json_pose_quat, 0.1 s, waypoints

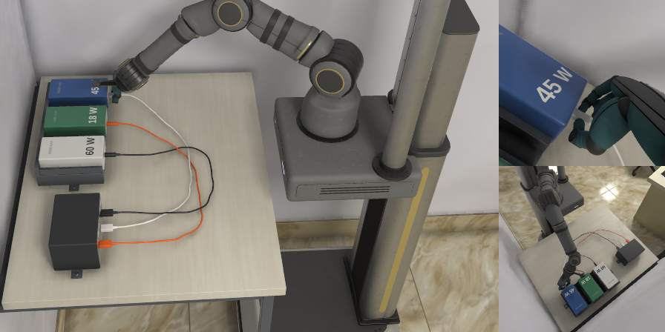R 584 -251 43, 29 -9 -95, -2 -100 8, 3, tips 12 28 90, 16 48 92, 6 38 53. Base. Camera 413 1276 1281, -10 -71 -70, -99 9 5
{"arm": {"position": [0.584, -0.251, 0.043], "rotation": [0.042, 0.988, -0.006, 0.149], "gripper": 0.003, "thumb": [0.012, 0.028, 0.090], "index": [0.016, 0.048, 0.092], "middle": [0.006, 0.038, 0.053]}, "base": [0.000, 0.000, 0.000]}

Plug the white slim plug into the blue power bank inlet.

{"arm": {"position": [0.586, -0.251, 0.043], "rotation": [0.037, 0.988, -0.003, 0.150], "gripper": 0.000, "thumb": [0.013, 0.029, 0.089], "index": [0.016, 0.046, 0.091], "middle": [0.006, 0.037, 0.054]}}
